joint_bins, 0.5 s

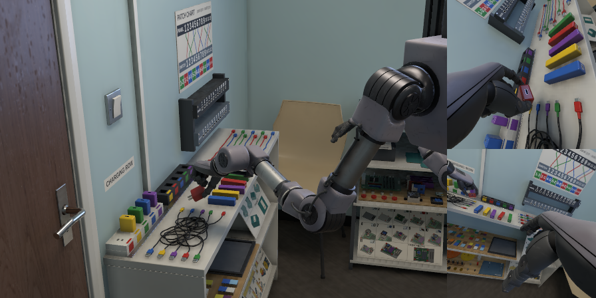R joints 10 -3 122 33 -88 -11, 498 -128 153, 7 40 -91, 86 44 26, 96, tips 15 -12 123, 26 105 124, 5 106 125, -16 106 122, -40 102 103. L joints 15 15 93 10 -52 -18, 613 394 79, 32 28 -91, -93 26 -25, 9, tips 20 -38 125, 24 -88 126, 5 -34 75, -11 -33 67, -26 -32 61. Torso joints 457. Base. Camera -758 1174 785, 80 -50 -34, -54 -84 -3

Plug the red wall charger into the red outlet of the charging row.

128 128 128 128 128 128 255 128 128 128 128 128 128 128 128 128 128 128 128 128 128 128 82 196 154 176 146 227 0 128 128 128 128 128 128 128 128 128 128 128 128 128 128 128 128 128 128 128
